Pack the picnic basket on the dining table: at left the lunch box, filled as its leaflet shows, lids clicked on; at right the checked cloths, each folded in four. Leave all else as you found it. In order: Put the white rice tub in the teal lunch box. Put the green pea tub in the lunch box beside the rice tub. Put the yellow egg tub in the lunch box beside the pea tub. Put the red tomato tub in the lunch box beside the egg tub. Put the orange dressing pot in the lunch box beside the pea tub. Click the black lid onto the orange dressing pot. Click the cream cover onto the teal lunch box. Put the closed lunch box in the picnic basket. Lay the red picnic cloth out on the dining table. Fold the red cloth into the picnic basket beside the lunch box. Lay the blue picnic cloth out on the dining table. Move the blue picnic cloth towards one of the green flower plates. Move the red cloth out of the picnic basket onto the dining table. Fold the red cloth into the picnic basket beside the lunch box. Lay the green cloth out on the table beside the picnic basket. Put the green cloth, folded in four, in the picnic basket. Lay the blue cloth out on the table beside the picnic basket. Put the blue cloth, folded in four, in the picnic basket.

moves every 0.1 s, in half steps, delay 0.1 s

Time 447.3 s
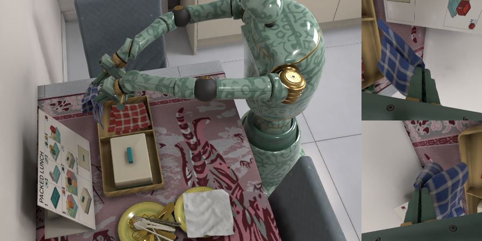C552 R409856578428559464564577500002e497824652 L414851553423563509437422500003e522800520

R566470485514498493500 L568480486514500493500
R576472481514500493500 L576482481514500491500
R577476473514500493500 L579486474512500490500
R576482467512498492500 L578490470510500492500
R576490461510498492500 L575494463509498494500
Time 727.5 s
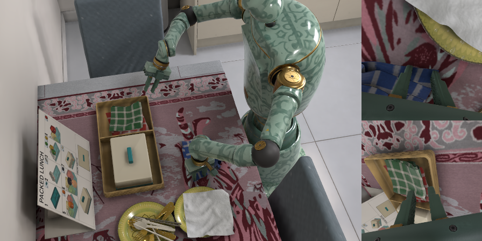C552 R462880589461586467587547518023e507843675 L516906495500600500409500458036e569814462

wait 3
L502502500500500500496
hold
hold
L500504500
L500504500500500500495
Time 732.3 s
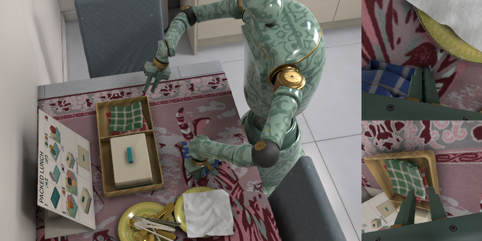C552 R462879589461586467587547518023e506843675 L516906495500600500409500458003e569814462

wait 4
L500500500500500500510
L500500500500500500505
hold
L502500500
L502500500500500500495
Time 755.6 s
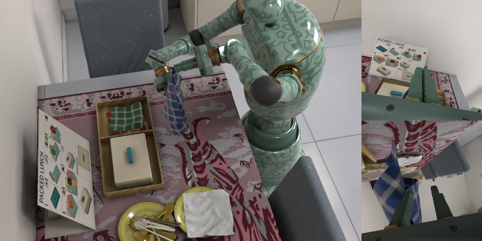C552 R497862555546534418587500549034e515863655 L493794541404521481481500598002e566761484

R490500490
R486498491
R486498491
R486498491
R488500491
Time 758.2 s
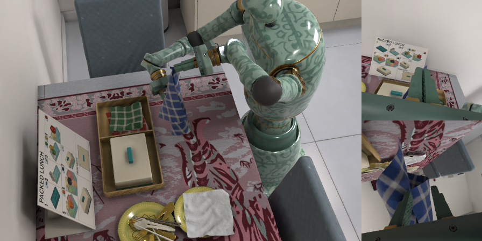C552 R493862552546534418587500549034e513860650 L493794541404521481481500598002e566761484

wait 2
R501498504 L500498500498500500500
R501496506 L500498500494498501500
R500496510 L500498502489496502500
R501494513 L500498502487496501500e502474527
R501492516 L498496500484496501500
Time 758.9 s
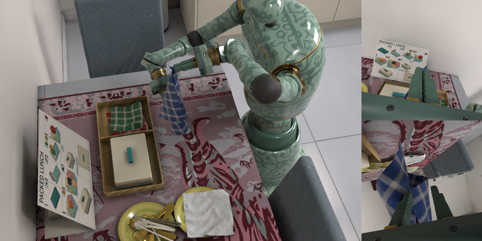C552 R493862554546534418587500549034e513860652 L493794541404519478479505598002e566758488

R500490520 L498496498481494502500e506466538
R499492522 L498496500481492502500e507462544
R502492521498500502500 L498496502481494502500e507466546
R502490521 L498496500480494500500
R502490519 L500496498480494500500e503472544
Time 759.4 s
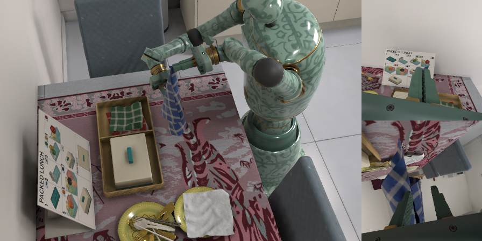C552 R493860559546534418587500549034e514860657 L492793540405513471474521594002e567750498

R502492521 L500496500479494502500
R502492521 L500496502479494502500e502476549
R500492520 L498498502479494502500
R500492520 L498496500481494502500e502482547
R501490516 L498496500484494501500
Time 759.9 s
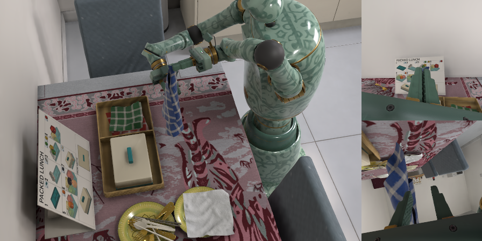C552 R493858564546534418587501549034e514860662 L491792540407505464468538587002e568743510

R501492515 L500496500485494501500
R499494512 L500498500490496500500
R500498508 L500498502492498500500
R502498502
R502498500
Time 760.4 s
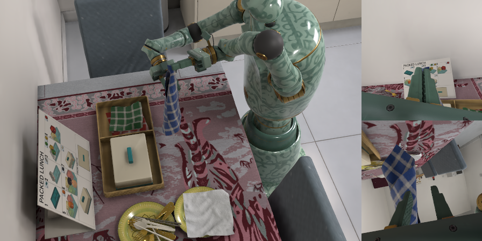C552 R492856567546534418587500549034e514860664 L490792540408500460465547581002e568742516

hold
hold
hold
hold
hold
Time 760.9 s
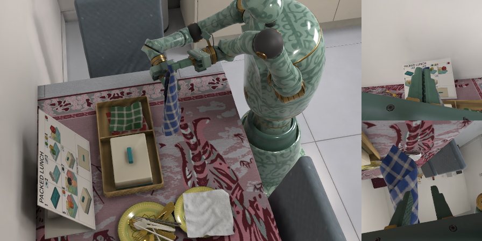C552 R493856567546534418587500549034e514859664 L490792540408500460465547581002e568742516

hold
hold
hold
hold
hold
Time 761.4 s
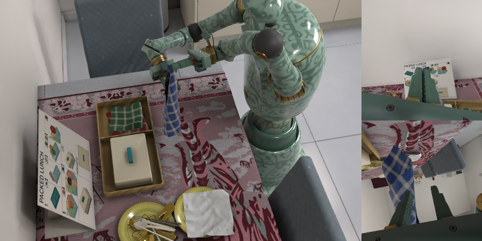C552 R493856567546534418587500549034e514859664 L490792540408500460465547581002e568742516

hold
hold
hold
hold
hold
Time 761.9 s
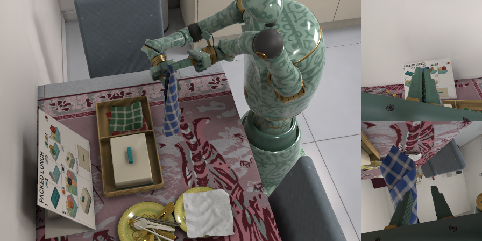C552 R493856567546534418587500549034e514859664 L490792540408500460465547581002e568742516

hold
hold
hold
hold
hold
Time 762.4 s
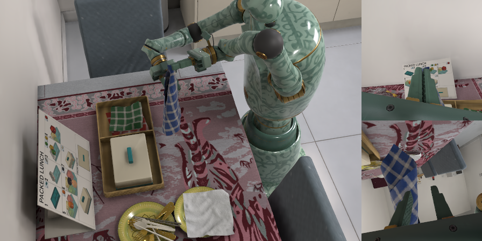C552 R493856567546534418587500549034e514859664 L490792540408500460465547581002e568742516

hold
hold
hold
hold
hold
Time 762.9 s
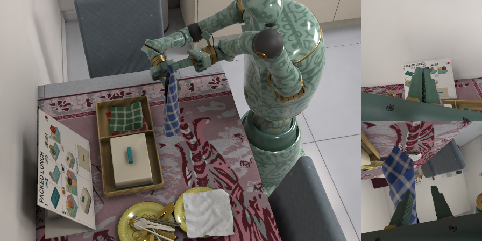C552 R493856567546534418587500549034e514859664 L490792540408500460465547581002e568742516

hold
hold
hold
hold
hold
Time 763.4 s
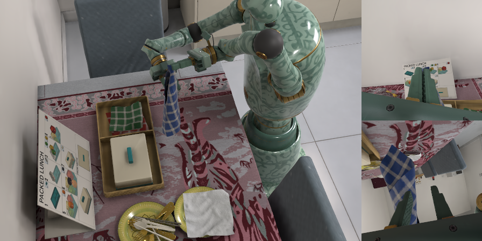C552 R493856567546534418587500549034e514859664 L490792540408500460465547581002e568742516

hold
hold
hold
hold
hold
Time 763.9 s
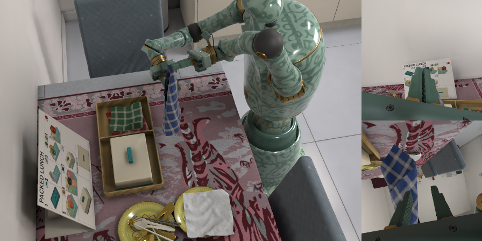C552 R493856567546534418587500549034e514859664 L490792540408500460465547581002e568742516

hold
hold
hold
hold
hold
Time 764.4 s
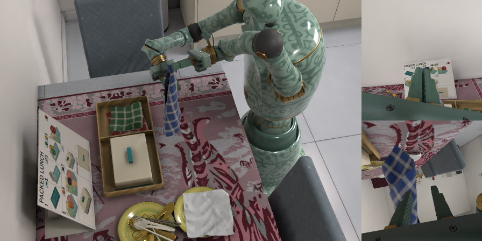C552 R493856567546534418587500549034e514859664 L490792540408500460465547581002e568742516

hold
hold
hold
hold
hold
L502500498504498499500
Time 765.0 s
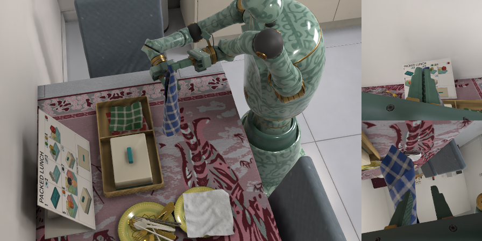C552 R493856567546534418587500549034e514859664 L490792540408500460465547581002e568742516

L502500498509496498500
R504498501500502500500 L503500497513494497500
R503498503498504500500 L503498497515492495500
R503498503 L503498497522490494500
R503498503498502500500 L505500497526488493500
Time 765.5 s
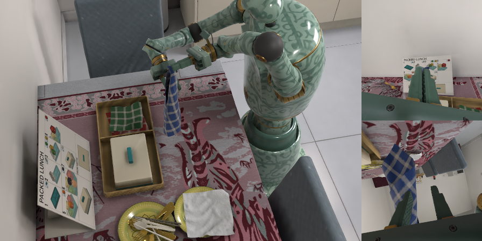C552 R493856568544533417588501547034e515860665 L491792540411510455462537585002e568743513

R504500501498504498500 L505500497528486492500
R504500501498504498500 L505502497528486492500
R503498503498504500500 L505500497528488492500
R503498503498502500500 L503500497528488492500
R504498501496502499500 L503500497528488492500
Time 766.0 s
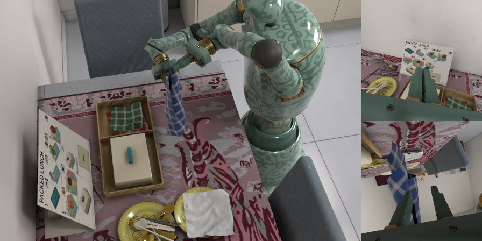C552 R494856568542531415590500545034e516862666 L492792539418529450454518587002e566746507

R504498501496504499500 L505502497528486492500
R504498501498504498500 L507500497528486492500
R503498503498502498500 L504500499526488493500
R503498503498502500500 L504500499526488493500
R504498501498504500500 L504500499528488492500e487520477
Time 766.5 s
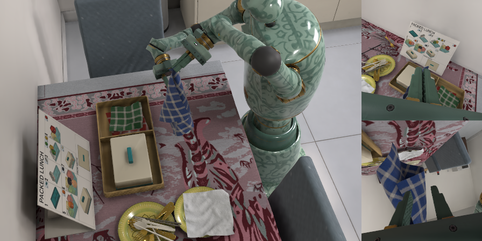C552 R495856568540529413591500542034e518864667 L493793538427548451444500583002e565748502

R504498501498504500500 L504500499528486492500
R503498503498504500500 L504500499528486492500
R503498503 L506500501528488492500
R503498503497502497500 L506500501528488494500
R504498501497504497500 L504500499528488494500
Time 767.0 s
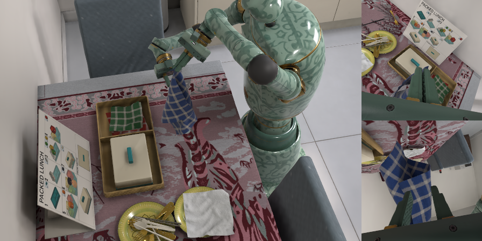C552 R495855569538526411592500539034e520865669 L494793538438566458434485573002e563753497

R506498501498504500497 L504500501528486492500
R506498501498504500500 L506500501524484493500
R504498501 L506500499520482494500
R506498501496504499500 L504500499515480497500
R506498501496504499500 L505500497513476499500
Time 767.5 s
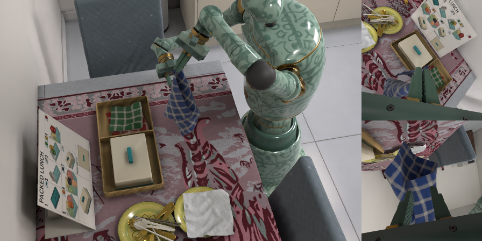C552 R497855569534524409594500535031e522867670 L495794538449578463421475556002e561755495

R508498500497504497500 L505500497506472499500
R508498500497504497500 L505500497502470498500
R509498498496506499500 L503500497500468500500
R507498497496506499500 L505500495500468500500
R509498498496504499500 L505500495500468500500
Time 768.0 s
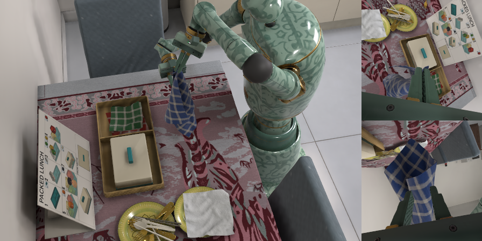C552 R498855569531521407595500531031e525870671 L496794537460579453409474533002e559752502

R508496500496504499500 L505500497500468500500
R506498499496506499500 L505500497500468500500
R506498499496506499500 L507500497500468500500
R509498498496504499500 L507500497500468500500
R509498498496504499500 L507502497500468500500
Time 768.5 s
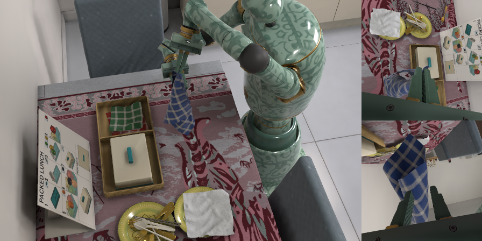C552 R500854568526517405596500527031e529872671 L497794536476579444404474505002e556750510

R509498498496506499500 L507502497500468500500e485502521
R509496498496506499500 L505500497500470500500
R507498497498504500500 L505500497500470500500
R507498497498504500500 L505500497500468500500
R507498497496506499500 L505500497500468500500
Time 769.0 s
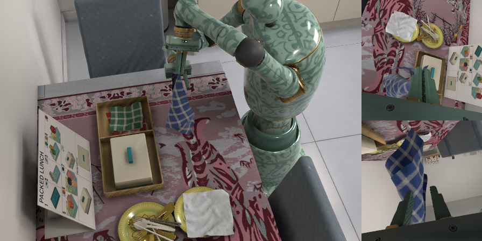C552 R502854567522514404597500522031e532874672 L498795535493579439406474477002e553750516

R507498495496506499500 L505500495500468500500
R507498495498504500500 L505500495500468500500
R507498495498504500497 L505498497500468500500
R507498495496506499497 L503498497500468500500
R507498495496506499500 L503500497500468500500
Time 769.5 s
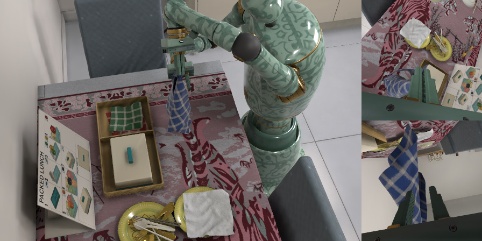C552 R503854566517511402599500517028e536877671 L499795534513579440419474448002e551750523

R507498495498504500500 L505500497500468500500
R507498495498504500500 L504500499500468500500
R507498495496504499500 L502500498500468500500
R507498495496506499500 L502500498500470500500
R505498495e516510493 L502500498500474500500
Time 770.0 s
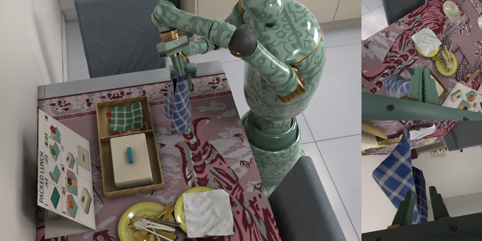C552 R505853565513508401599500513028e539879670 L499795533528579446436474428002e548751529

R505500497498504500500 L504500499500478500500
R504500499 L504500499500482500500
R504498499 L502498498500488500500
L500498500500494500500
hold
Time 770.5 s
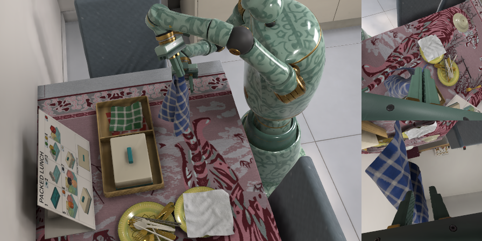C552 R506853564511507401599500511028e541880669 L499795533536579451446474420002e547752532

hold
hold
hold
hold
hold
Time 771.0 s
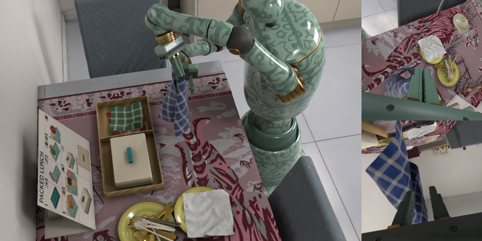C552 R506853564511507401599500511028e541880669 L499795533536579451446474420002e547752532

hold
hold
hold
hold
hold
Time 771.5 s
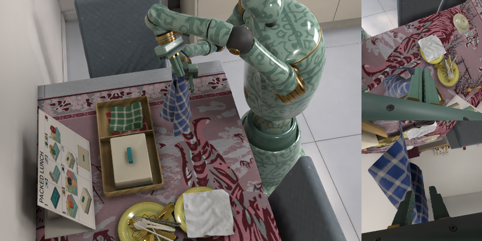C552 R506853564511507401599500511028e541880669 L499795533536579451446474420002e547752532

hold
hold
hold
hold
hold
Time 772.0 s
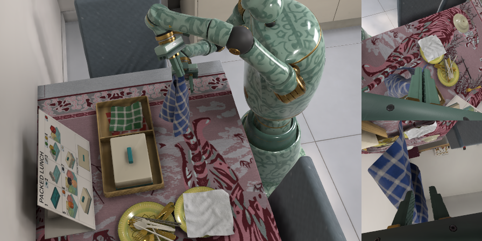C552 R506853564511507401599500511028e541880669 L499795533536579451446474420002e547752532

hold
hold
hold
hold
hold
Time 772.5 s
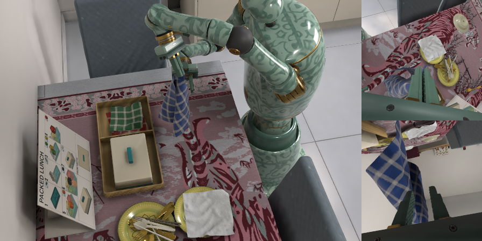C552 R506853564511507401599500511028e541880669 L499795533536579451446474420002e547752532

hold
hold
hold
hold
hold
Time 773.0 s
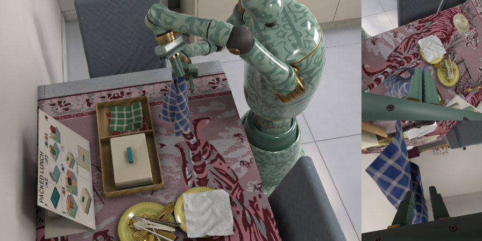C552 R506853564511507401599500511028e541880669 L499795533536579451446474420002e547752532

hold
R501500496
R500498490502498500500
R499496484504494501500
R498496479504494501500
R500494473504492501500
R498494469506490501500
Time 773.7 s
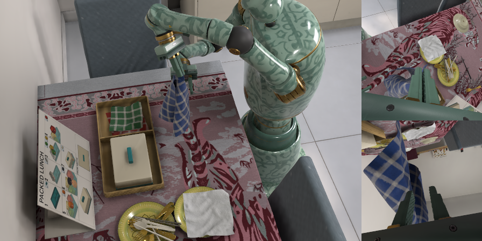C552 R505853560515509402599500515028e536878665 L499795533536579451446474420002e547752532

R498494473506492501500
R499496477504494501500
R499496484502494500500
R501496488502496500500
R501498494502498500500
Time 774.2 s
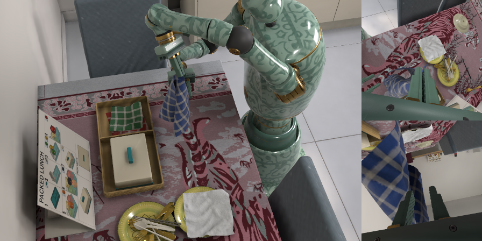C552 R504852554522513403598500522028e530875660 L499795533536579451446474420002e547752532

hold
hold
R500502498496498499500
R501506494490496498500
R502510490485494495500
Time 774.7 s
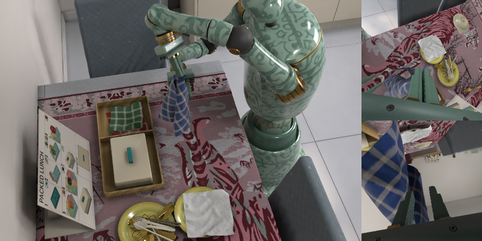C552 R505852553524510403597500524028e531876659 L499795533536579451446474420002e547752532

R502512490481492494497
R504514489480492496500
R505512485482492496500
R506508481489494496500
R508504479493498496497
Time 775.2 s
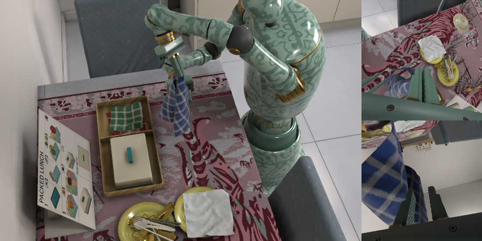C552 R505855550531495405595500531025e536879652 L499795533536579451446474420002e547752532

R508502479
R511500478500500500500
R508500481
R507498487 L502500500
R503498495
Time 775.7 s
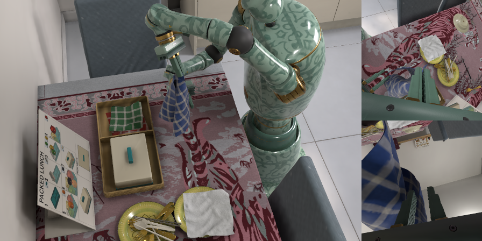C552 R507856544531493405595500531022e536880648 L499795533536579451446474420002e547752532

hold
hold
R500498500500500500493
hold
hold
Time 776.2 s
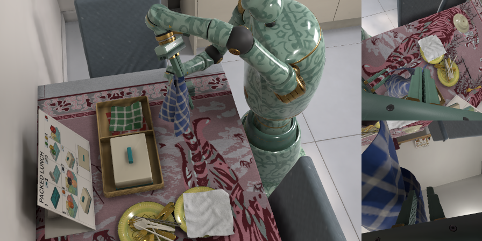C552 R507856544531493405595500531015e536879648 L500795533536579451446474420002e547752532

R502500500
R502500500500500500494
hold
hold
hold
R500498500500500500493
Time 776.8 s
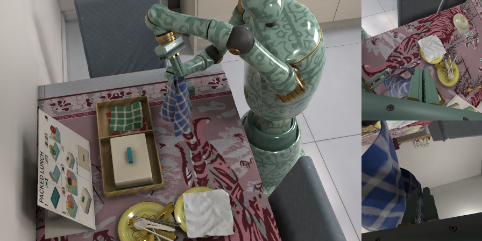C552 R507856544531493405595500531007e536880648 L500795533536579451446474420002e547752532

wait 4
R502500500
hold
hold
hold
R502494502503500503500 L503500497502502500500
R501488504507498506500 L504502493505506503500
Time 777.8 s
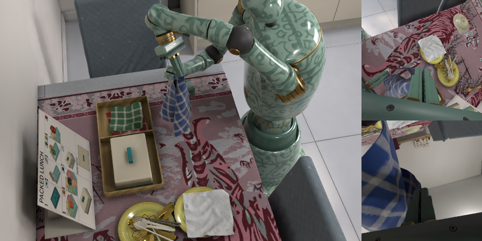C552 R507856544531493405595500531002e536879648 L500795533536579451446474420002e547752531

R499482506513496507500 L504502489509510506500
R498476508517494508500 L505502485512514509500
R499470512522492511500 L506504483514520509500
R499466514524492513500 L506506481518522510500e515514417
R499464514526492514500 L508506479520522512500
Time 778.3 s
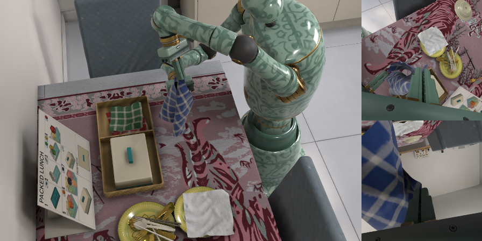C552 R507850546535510407593502536002e524871652 L500796529524586455437479425002e550753514

R497464514528490512500 L509504477520524512500
R497462516528490512500 L508504479518524512500
R498462518526490514500 L508504481518524510500
R499464516526490514500 L506506481518524510500
R497462516526490514500 L508506479518524512500
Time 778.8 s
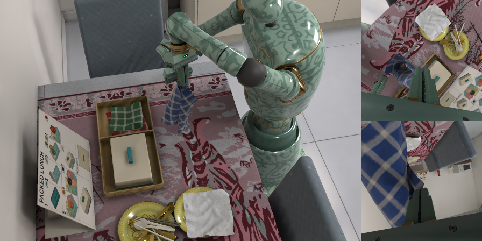C552 R506840550539537416590503543002e508853655 L502798524506595468423484438002e556759495

R497462516526492514500 L508504479518524512500
R498462518526490514500 L508504481520522510500
R499466516523490515500 L507506485520520510500
R497470516521488517500 L507508487518518510500
R497472514516486520500 L508510490519512508500
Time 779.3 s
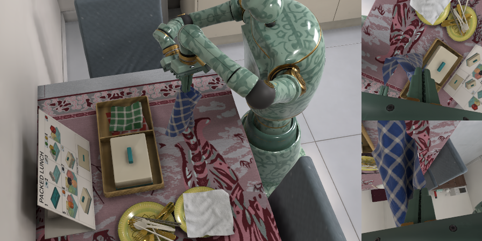C552 R504831555539560430586503551002e499833653 L504800519491599486414485452002e563767480

R498474512512484523500 L506512493519508508500
R500478510507484526500 L505512495519506506500
R500482508505482526500 L505514497519504506500
R500484508503480525500 L504516499519502506500
R498482508502482527500 L504516499519502506500
